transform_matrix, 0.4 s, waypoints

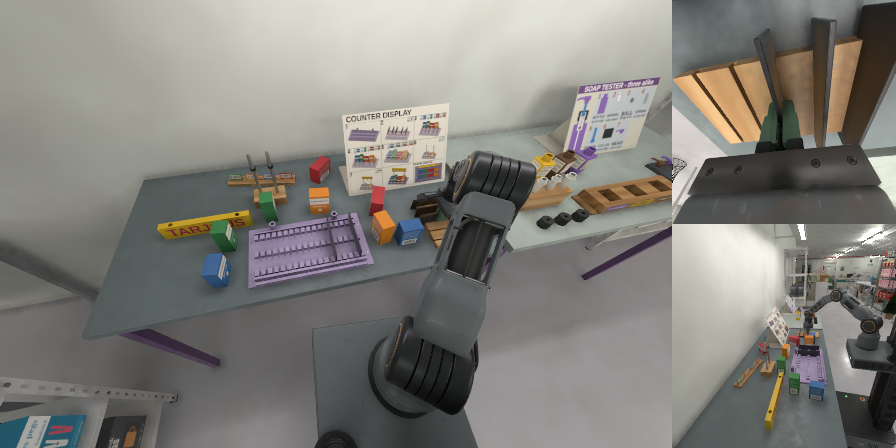R 514 -290 41, 0 0 -100, 100 7 0, 4. Base. Camera 14 157 709, 61 -8 -79, -13 -99 0
matrix: -0.068 0.998 -0.002 0.514 0.998 0.068 0.002 -0.290 0.002 -0.002 -1.000 0.041; gripper: 0.004
base: 0.000 0.000 0.000

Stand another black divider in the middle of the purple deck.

matrix: -0.068 0.998 -0.001 0.514 0.998 0.068 0.002 -0.290 0.002 -0.001 -1.000 0.067; gripper: 0.000
